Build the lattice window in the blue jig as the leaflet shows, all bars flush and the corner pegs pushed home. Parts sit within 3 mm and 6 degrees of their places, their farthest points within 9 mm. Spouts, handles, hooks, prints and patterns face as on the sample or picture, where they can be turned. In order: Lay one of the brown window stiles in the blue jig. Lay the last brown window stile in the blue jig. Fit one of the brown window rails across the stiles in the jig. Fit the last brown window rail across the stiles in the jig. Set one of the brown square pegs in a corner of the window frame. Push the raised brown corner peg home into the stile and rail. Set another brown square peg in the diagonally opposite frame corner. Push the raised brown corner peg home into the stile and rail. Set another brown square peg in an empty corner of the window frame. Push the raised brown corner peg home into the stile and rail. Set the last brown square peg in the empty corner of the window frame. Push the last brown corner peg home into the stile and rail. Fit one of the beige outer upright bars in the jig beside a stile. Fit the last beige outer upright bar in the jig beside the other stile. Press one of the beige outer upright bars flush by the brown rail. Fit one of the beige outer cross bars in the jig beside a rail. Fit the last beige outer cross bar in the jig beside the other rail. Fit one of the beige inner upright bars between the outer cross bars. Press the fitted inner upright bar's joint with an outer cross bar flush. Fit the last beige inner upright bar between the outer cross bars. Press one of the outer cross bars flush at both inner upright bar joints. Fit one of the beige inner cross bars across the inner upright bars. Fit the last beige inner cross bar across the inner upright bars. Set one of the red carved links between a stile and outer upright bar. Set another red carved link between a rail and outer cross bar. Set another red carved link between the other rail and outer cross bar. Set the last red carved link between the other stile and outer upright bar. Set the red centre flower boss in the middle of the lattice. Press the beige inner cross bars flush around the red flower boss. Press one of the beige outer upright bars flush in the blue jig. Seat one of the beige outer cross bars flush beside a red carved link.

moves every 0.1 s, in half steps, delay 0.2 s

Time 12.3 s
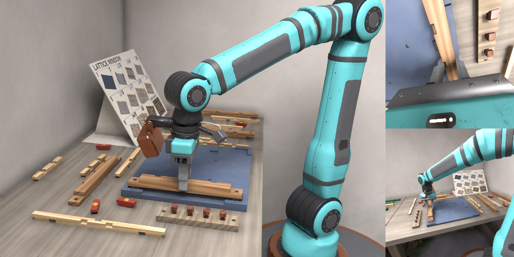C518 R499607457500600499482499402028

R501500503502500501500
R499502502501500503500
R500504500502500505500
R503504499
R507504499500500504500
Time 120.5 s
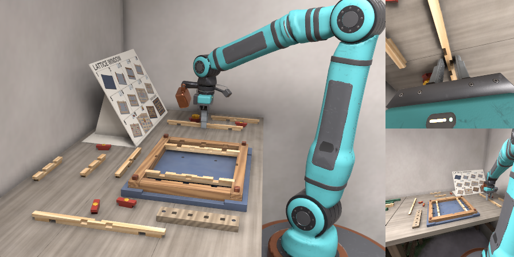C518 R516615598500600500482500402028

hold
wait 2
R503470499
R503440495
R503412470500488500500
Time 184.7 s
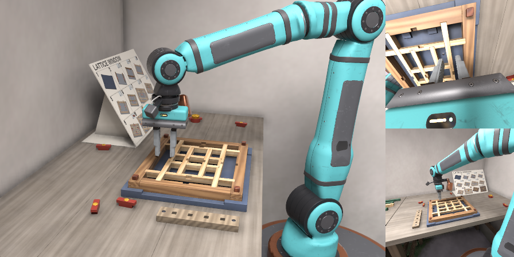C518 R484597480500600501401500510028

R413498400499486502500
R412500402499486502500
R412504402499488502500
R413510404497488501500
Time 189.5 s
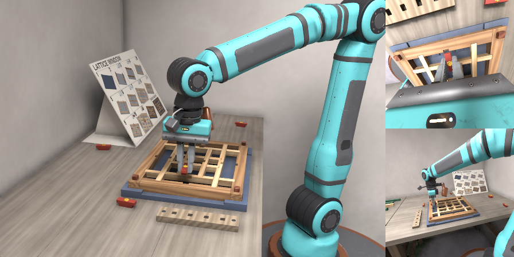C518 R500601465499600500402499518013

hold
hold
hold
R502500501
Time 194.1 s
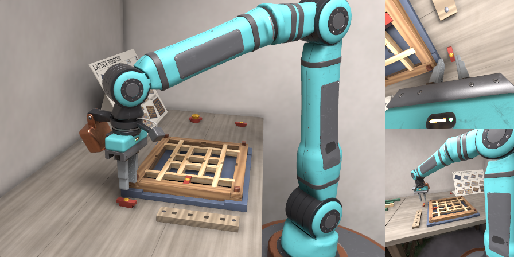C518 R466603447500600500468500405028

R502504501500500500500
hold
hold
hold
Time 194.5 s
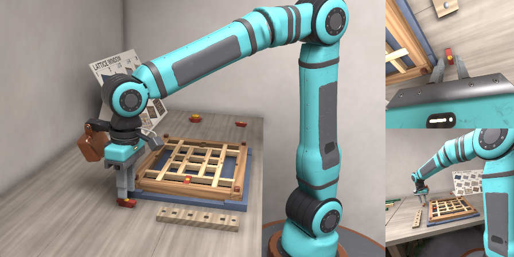C518 R465607447500600500470500404028

R501510503
R501524503
R501534503
R502534501
R502524501
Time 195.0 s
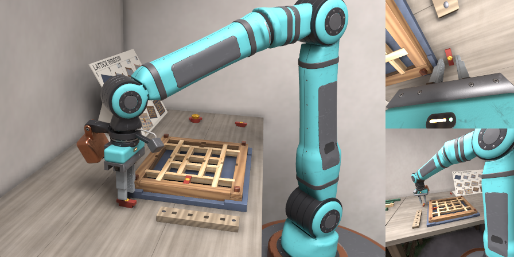C518 R465608447500600500471500404028

R504516502
hold
hold
hold
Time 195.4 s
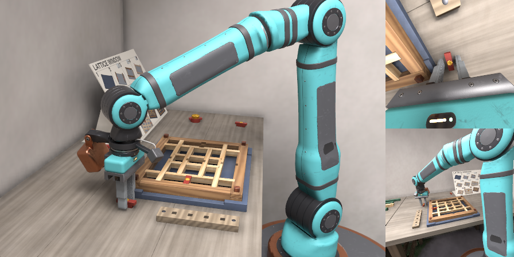C518 R465614447500600500471500404028

R502496501500500500472
hold
hold
hold
hold
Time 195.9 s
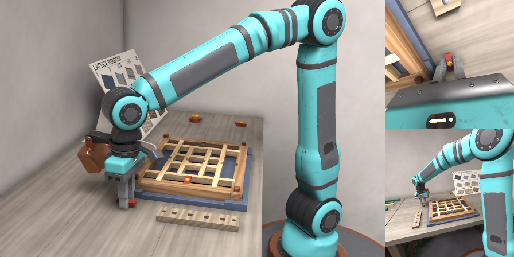C518 R466615447500600500470500404013

hold
R501470503
R502440505
R510412529499498502500
R521406557500496500500
R532424594500494500500
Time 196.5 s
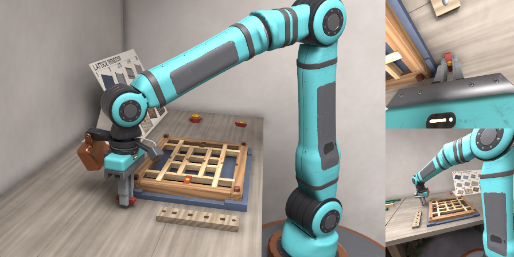C518 R465611447500600500470500404013

R540446615500494500500
R545472631500492500500
R547486636500492500500
R548494639502492501500
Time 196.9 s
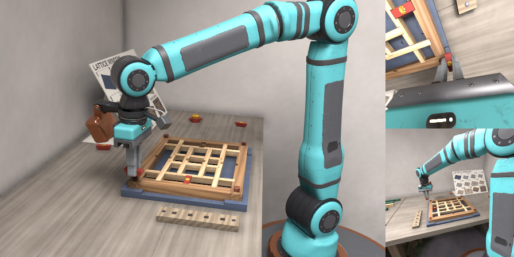C518 R469598460500600500473500404013

R546500638502492501500
R547508636502492501500
R543516627503492499500
R531532595503494499500
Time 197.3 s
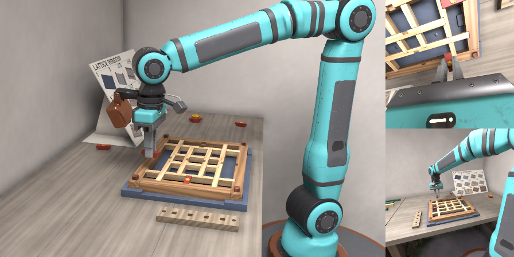C518 R477597482500600499477499403013

R521542557
R508538524
hold
R502506501
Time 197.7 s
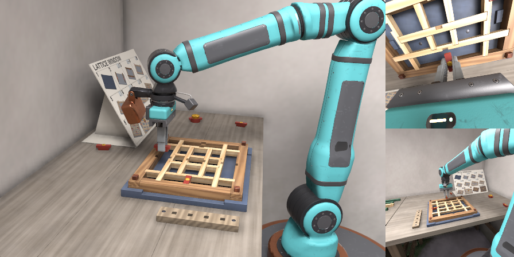C518 R483600499500600500481499402013

hold
hold
hold
hold
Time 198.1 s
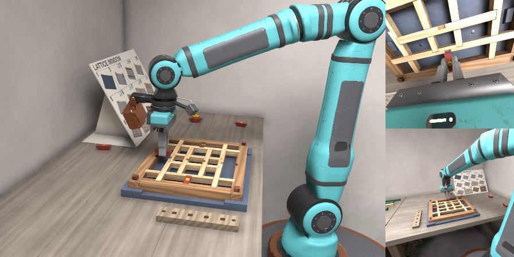C518 R483604500500600500481500402013

R503500499
hold
hold
R500498500
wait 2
R502500501
R502502501
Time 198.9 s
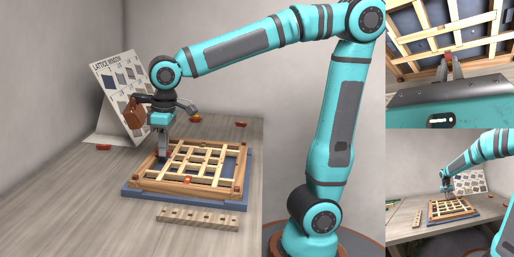C518 R483604500500600500481500402013

R502506501
R502508501
R502510501
R502512501
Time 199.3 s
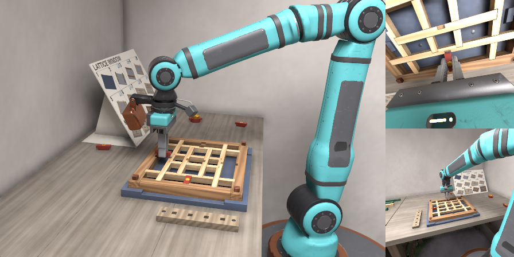C518 R483605500500600500481500402013

R502512501
R502514501
R500514500
R500516500
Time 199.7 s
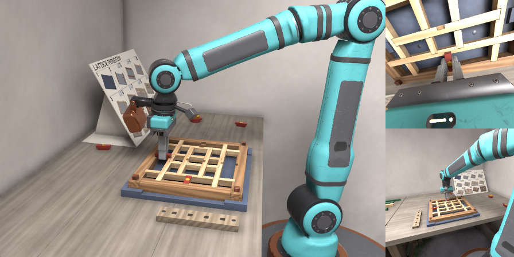C518 R483607500500600500481500402013

R500516500
R502516501
R502512501
hold
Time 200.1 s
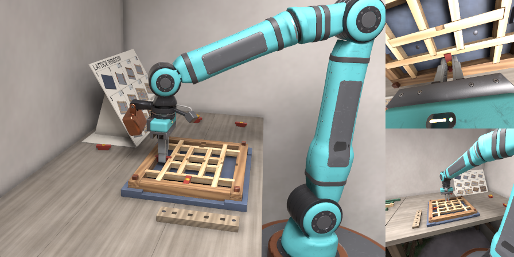C518 R483609500500600500481500402013

hold
R502504501500498500510
R502500501
R502496501
hold
R503494499
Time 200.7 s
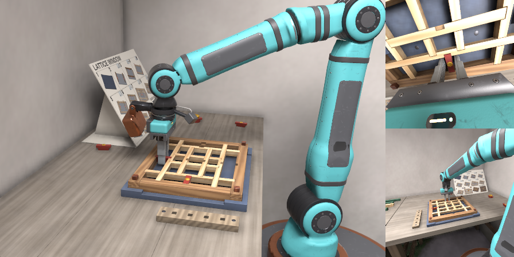C518 R483610500500600500482500402023

hold
hold
hold
hold
R499472502
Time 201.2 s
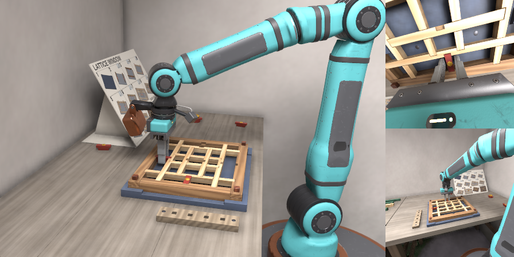C518 R483609500500600500482500402023

R493448505
R464432518499496502500
R431436533500492500500
R399454547500488500500
R385472553500486500540
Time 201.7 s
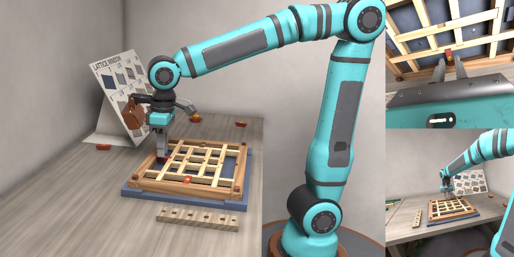C518 R482603501500600500483500402023

R382486556500486500540
R382494556500486500540
R379500557500486500540
R380508555502486501536
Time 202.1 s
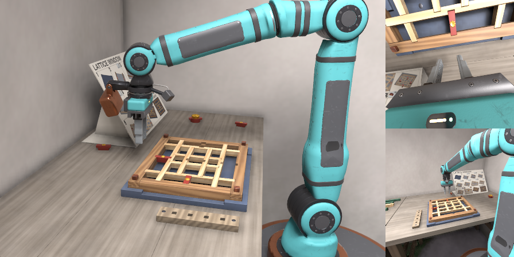C518 R464597509500600500490500401046

R387522554501486503500
R399536548501488503500
R430550535499492502500
R462552519500496500500
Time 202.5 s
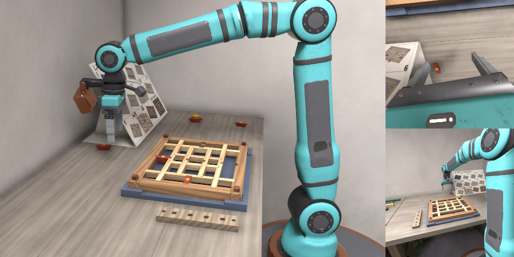C518 R444598518500600500498500400100

R488538505
R499518502
hold
hold
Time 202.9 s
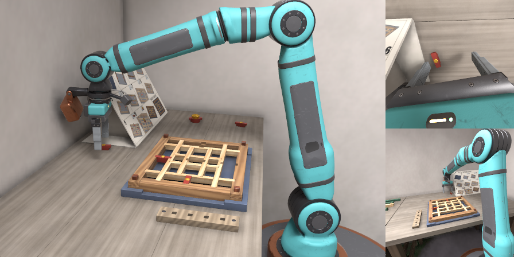C518 R434607523500600500502500400100

hold
R503512499500498500500
R503524499
R503536499
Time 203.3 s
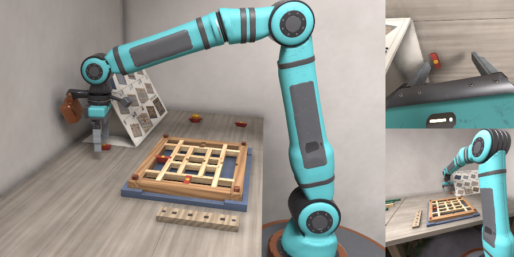C518 R434608523500600500502500400100

R503534499
R503524499
R502514501
hold
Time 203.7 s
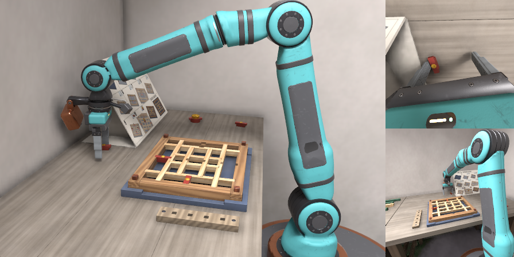C518 R434613523500600500503500400100

hold
hold
R503498499500500500460
R503498499500500500460
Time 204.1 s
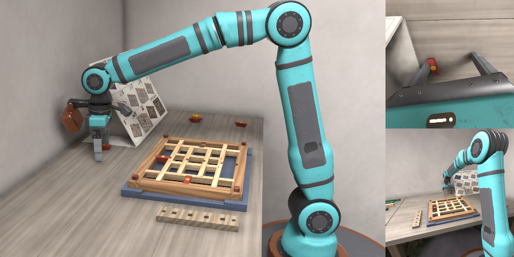C518 R434615523500600500503500400100

R503498499500500500460
R502498501500500500460
R502498501500500500460
R502498501500500500466
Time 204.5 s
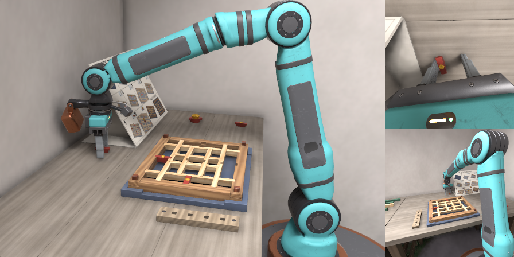C518 R435615523500600500503500400045

hold
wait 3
R500470500
R505442498
R527412491499502502500
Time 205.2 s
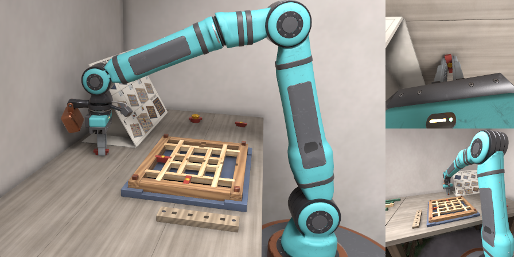C518 R435615523500600500503500400013

R555406482
R589422472500506500500
R615446465500506500500
R628472460500508500500
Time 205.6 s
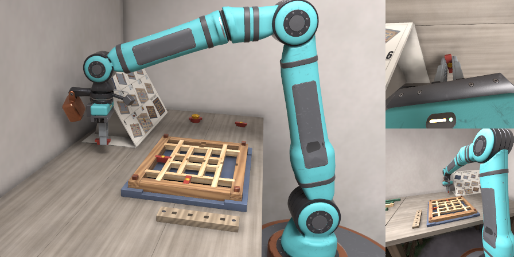C518 R438604522500600500502500400013

R635486457500508500500
R635494457500508500500
R635496457501508498500
R636496457501508498500
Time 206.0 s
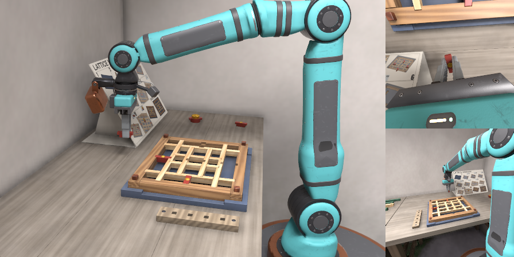C518 R455597516499600500499500400013

R636498457498510499500
R636498457498510499500
R636498457498508499500
R636498457500508500500
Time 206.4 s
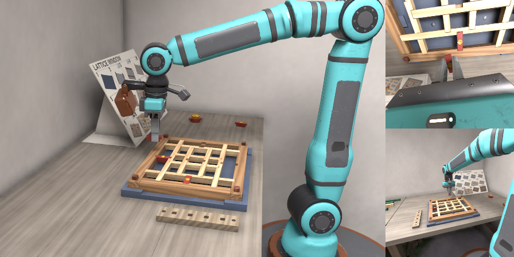C518 R480597508500600501493500400013

R635498457500508500500
R634500458500508500500
R634502458499508497500
R633508460499508497500
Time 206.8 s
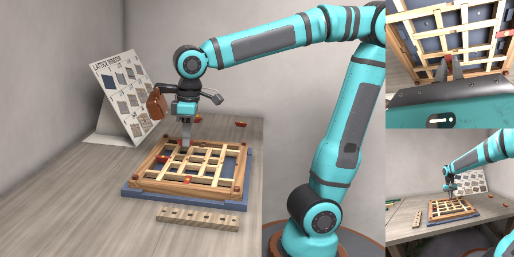C518 R502597501499600500488500401013

R624516460498508499500
R592530471
R555540482
R521536493
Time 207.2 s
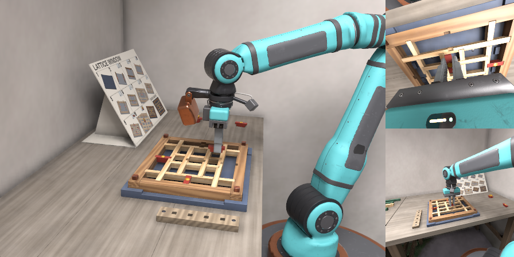C518 R524598494500600500483500401013

hold
hold
hold
R502500501
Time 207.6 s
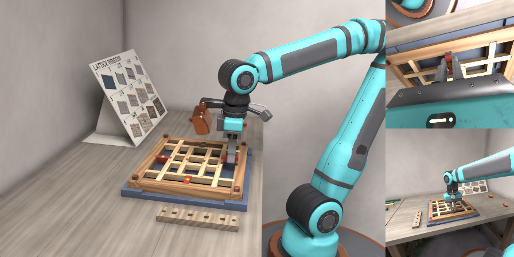C518 R531604491500600500482500402013

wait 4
R501500498
R500504500
R500508500
R500510500
